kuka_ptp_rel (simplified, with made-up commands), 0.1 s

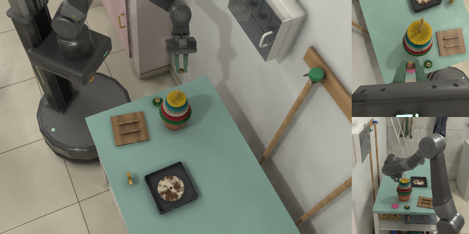R joints -13 28 91 -31 55 -95, 585 -32 236, 26 -37 -89, -82 -57 0, 20. Torso joints 441. Base. Camera 887 -887 1454, -17 47 -87, 91 42 5

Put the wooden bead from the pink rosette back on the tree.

PTP_REL {A1 1.60, A2 -0.33, A3 -1.66, A4 0.76, A5 1.01, A6 -2.66}
GRIP(16.7)
